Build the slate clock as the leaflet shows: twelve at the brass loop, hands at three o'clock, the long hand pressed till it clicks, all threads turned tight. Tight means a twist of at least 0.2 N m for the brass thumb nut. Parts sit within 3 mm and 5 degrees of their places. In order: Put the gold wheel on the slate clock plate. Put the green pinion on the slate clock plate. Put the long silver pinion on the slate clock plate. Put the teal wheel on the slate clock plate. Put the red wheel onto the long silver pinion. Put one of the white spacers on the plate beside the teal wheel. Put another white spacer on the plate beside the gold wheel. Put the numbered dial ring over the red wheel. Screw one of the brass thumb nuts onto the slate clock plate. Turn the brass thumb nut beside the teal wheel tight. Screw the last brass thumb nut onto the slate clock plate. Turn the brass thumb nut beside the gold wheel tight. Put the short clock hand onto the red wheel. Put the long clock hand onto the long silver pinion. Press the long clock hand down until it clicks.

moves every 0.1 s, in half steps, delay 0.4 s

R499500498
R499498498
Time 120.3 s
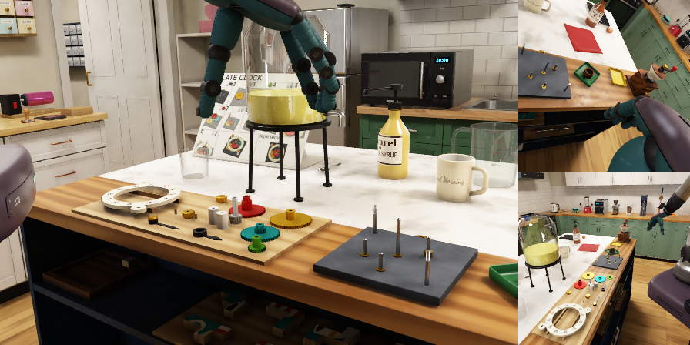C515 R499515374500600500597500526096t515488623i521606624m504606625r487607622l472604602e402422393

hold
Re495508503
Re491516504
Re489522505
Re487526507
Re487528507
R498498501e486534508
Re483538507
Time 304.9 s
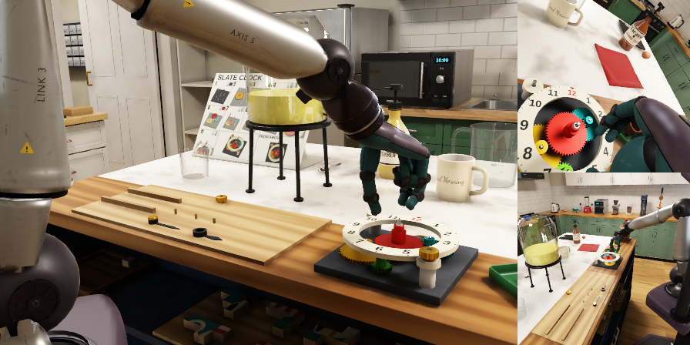C515 R544560428504600501590495544040t515519624i524574625m506574625r490540564l478539558e445475378

R418498608501442502500
R418498608501442502500
R416500609498442501500
R419498610498442501500e528510536
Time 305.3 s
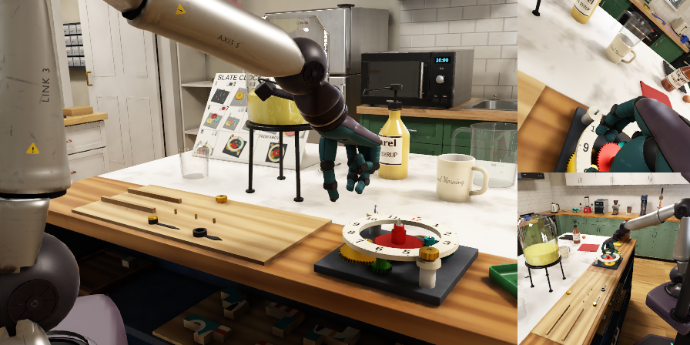C515 R530560447503600502569497572040t515519624i524574625m506574625r490540566l479539560e444475378

R417498611498442501500
R418498608501442502500
R418498608501442502500
R418498608501442502500
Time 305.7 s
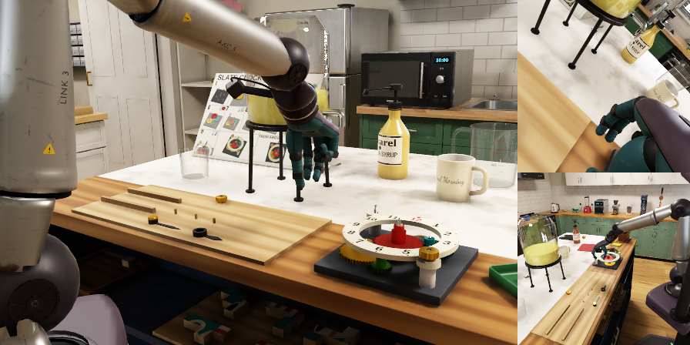C515 R516560466501600502541498591040t515519624i524574625m506574625r490540566l479539560e448476380

R416498609500442500500
R416502609500442500500
R418506608500444500500
R419514607500444500500
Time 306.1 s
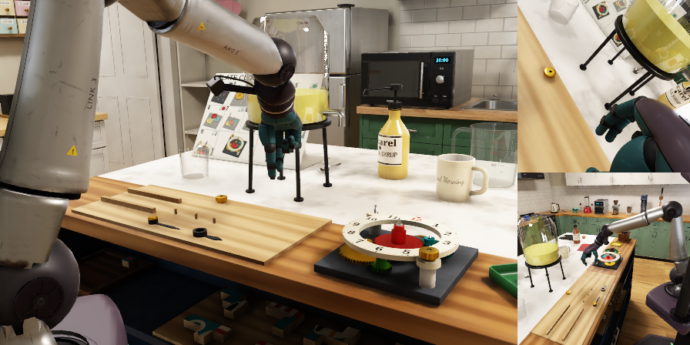C515 R502560485500600501507499600040t515519624i524574625m506574625r490540566l479539560e454478388

R420524604500444500500
R427542594500450500500
R438556579500458500500
R458558552500472500500
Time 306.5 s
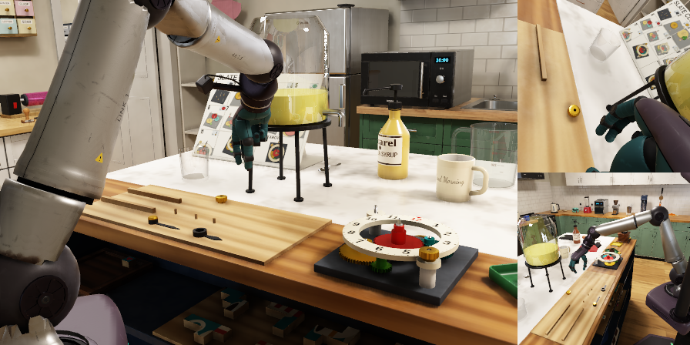C515 R488560505500600500473500596040t515519624i524574625m506574625r490540566l479539560e462484399

R477548526
R491528509502494499500
hold
hold
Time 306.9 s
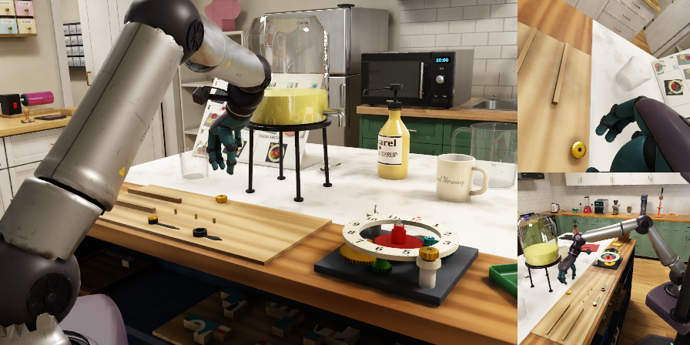C515 R476568521500600500446500584040t515519624i524574625m506574625r490540566l479539560e468495415

hold
hold
hold
R499498496
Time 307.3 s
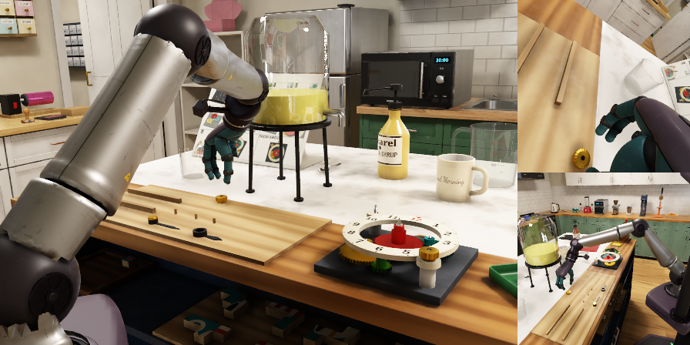C515 R474573523500600500443500582040t515519624i524574625m506574625r490540566l479539560e470499420

R501498494
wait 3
R499508496
R500522493
R500542493
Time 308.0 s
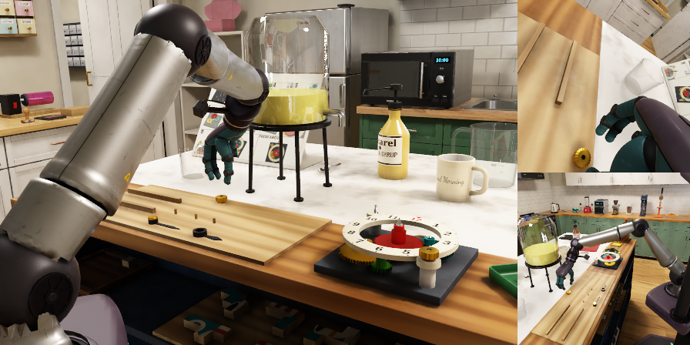C515 R474573523500600500443500582040t515519624i524574625m506574625r490540566l479539560e470499419

R499556496
R498552497e506516515
R499540498e502514513
R499520498
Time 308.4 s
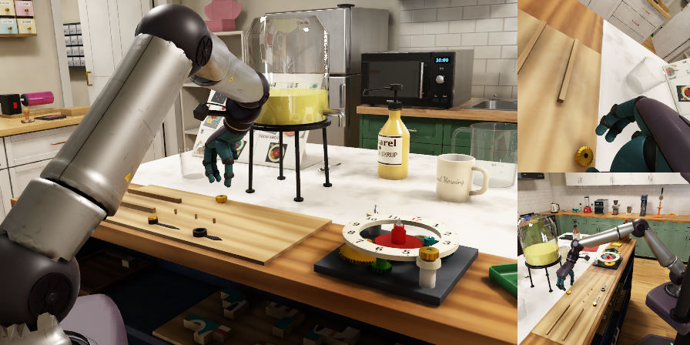C515 R474575522500600500443500582040t515519624i524574625m506574625r490540566l479539560e470500419

R499508498
hold
hold
Rt500505500i500496500m501495500
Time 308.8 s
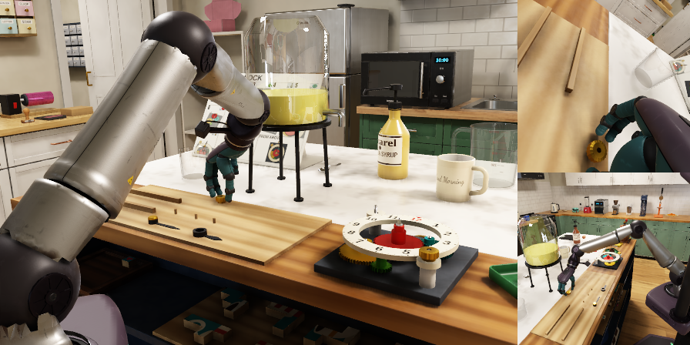C515 R474584522500600500443500582040t515519624i524574625m506574625r490540566l479539560e471502421

hold
Ri500496500m500495500
Rt500503500i500496500m500495500
Rt500503500i500496500m500495500
Rt500503500i500496500m500495500
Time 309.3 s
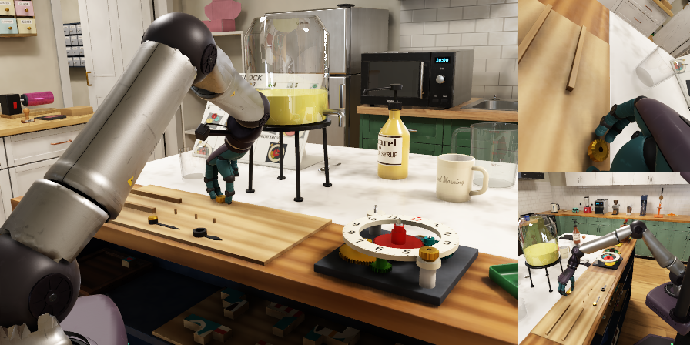C515 R474585522500600500443500582035t515522624i524572625m506571625r490540566l479539560e471502421

Rt500503500i500496500m500495500
Rt500504500i500496500m500495500
Rt500499500i500496500m500500499
Rt500501500i500499500m500498499
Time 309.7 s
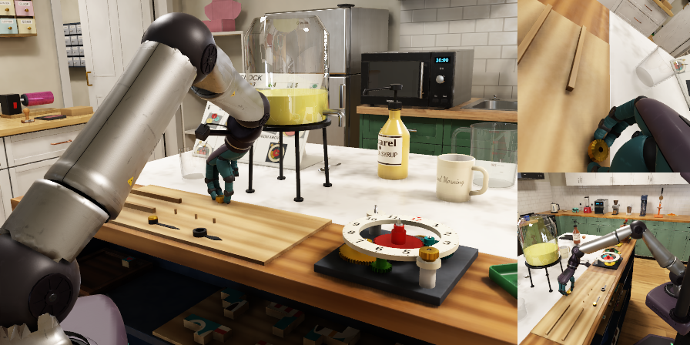C515 R474585522500600500443500582025t515526624i524567625m506565625r490540566l479539560e471502421

Rt501507498i499498499m500496498r500500499l500500499
Rt501513497i499497499m500494498r500500497l500500498
Rt501511498l501500497
R498488497i500496499r500500497
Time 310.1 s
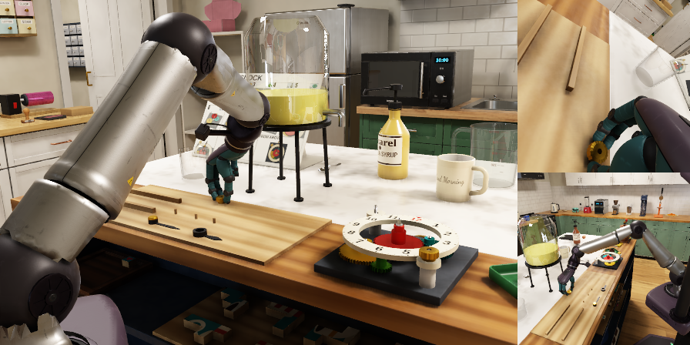C515 R474585522500600500443500582023t515526624i524563626m506563625r490540566l479539560e471502421

R498472497r500500497l501501497
R499442496r500500497
R500416493i499495498m499494498r500500497l500500498
R499392481t501510497r500500497l500500498
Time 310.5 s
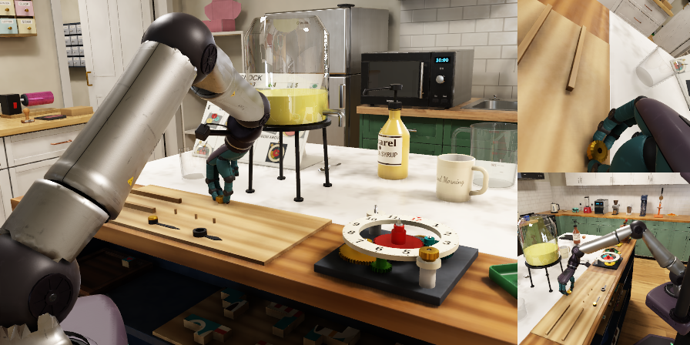C515 R474585522500600500443500582020t515528624i524564625m507562625r490540563l479539557e471502421

R498382467l500500498
R499388440500498500500t501512497i499495499m500494498r500501498l500501498
R500404414500496500500t501514497i499494499m500493498r500501498
R510428394498494501500t501514496l500501499
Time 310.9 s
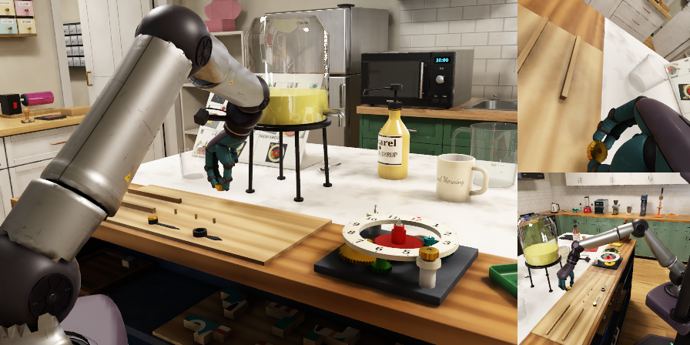C515 R474575522500600500443500582020t515528624i524563625m506562625r490540560l479539554e470500420

R526450385498492501500m500493497r500501499l500501499
R554474390498488501500i499493498
R579490401500486500500
R600502416500484500500r499501499l500501499e530502473
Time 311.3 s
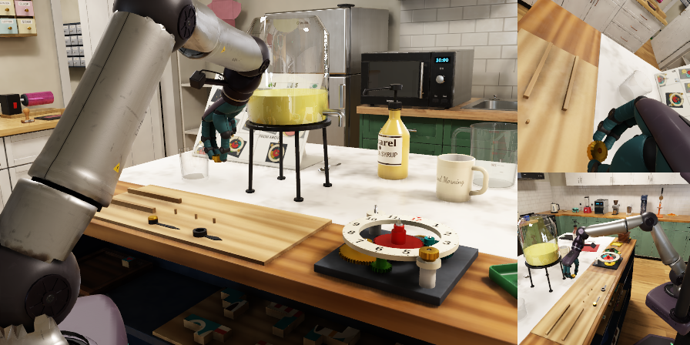C515 R475557511500600501442500581019t515528624i524563625m506562626r490541557l479540552e466491410

R611506425500484500500
R615510435498484501500
R618512438498484501500
R619514439500484500500
